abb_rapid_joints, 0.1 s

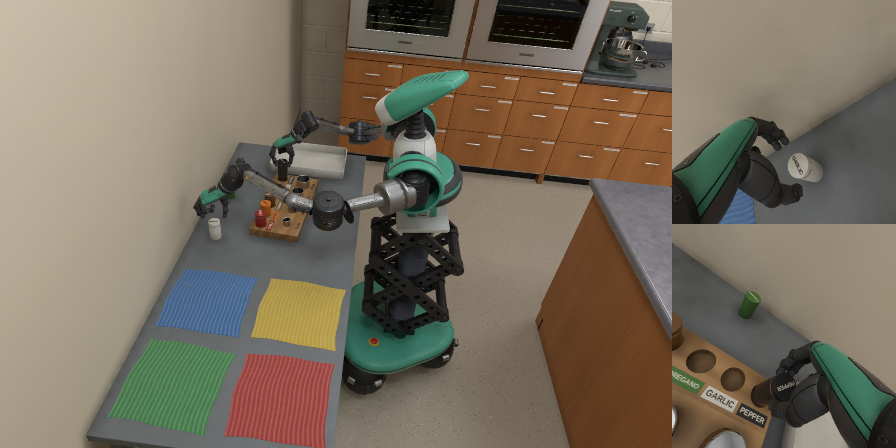R joints 56 38 -41 114 33 -98 50, 541 -154 110, -1 0 -100, 100 -10 -1, 33, tips 16 22 124, 24 69 125, 7 70 125, -10 43 56, -22 42 51. L joints 91 33 -78 63 60 -63 36, 717 217 106, 0 0 -100, -100 -5 0, 58, tips 15 -10 125, 24 -84 125, 6 -83 125, -10 -40 66, -22 -39 59. Torso joints 228. Base. Camera 235 1560 1190, 3 -78 -62, -99 -9 7
T_ROB_R: MoveAbsJ [56.0,37.5,-40.7,113.6,33.4,-97.6,50.3], vmax, fine, tool0;
T_ROB_R: g_MoveTo 32.7;
T_ROB_R: Set_thumb [15.5,21.8,124.4];
T_ROB_R: Set_index [24.3,69.0,125.3];
T_ROB_R: Set_middle [6.6,70.0,125.1];
T_ROB_R: Set_ring [-10.0,42.5,56.0];
T_ROB_R: Set_little [-22.0,42.4,50.9];
T_ROB_L: MoveAbsJ [91.4,33.2,-78.2,62.7,60.5,-63.5,35.6], vmax, fine, tool0;
T_ROB_L: g_MoveTo 58.2;
T_ROB_L: Set_thumb [15.1,-10.2,124.6];
T_ROB_L: Set_index [23.9,-83.5,125.2];
T_ROB_L: Set_middle [6.3,-83.3,125.5];
T_ROB_L: Set_ring [-10.0,-40.3,65.7];
T_ROB_L: Set_little [-21.6,-38.9,59.4];
Set_torso [228.5];
Set_base [0.0,0.0,0.0];

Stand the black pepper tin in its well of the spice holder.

T_ROB_R: MoveAbsJ [55.4,37.7,-40.8,113.5,33.1,-96.9,50.3], vmax, fine, tool0;
T_ROB_R: g_MoveTo 17.8;
T_ROB_R: Set_thumb [17.9,40.7,119.4];
T_ROB_R: Set_index [22.8,59.4,122.8];
T_ROB_R: Set_middle [6.3,61.4,122.4];
T_ROB_R: Set_ring [-10.5,42.0,56.6];
T_ROB_R: Set_little [-21.5,41.9,51.2];
T_ROB_L: g_MoveTo 58.5;
T_ROB_L: Set_thumb [15.1,-10.4,124.6];
T_ROB_L: Set_index [23.8,-83.2,125.2];
T_ROB_L: Set_middle [6.2,-83.4,125.5];
T_ROB_L: Set_ring [-10.1,-40.3,65.5];
T_ROB_L: Set_little [-20.8,-39.1,58.9];
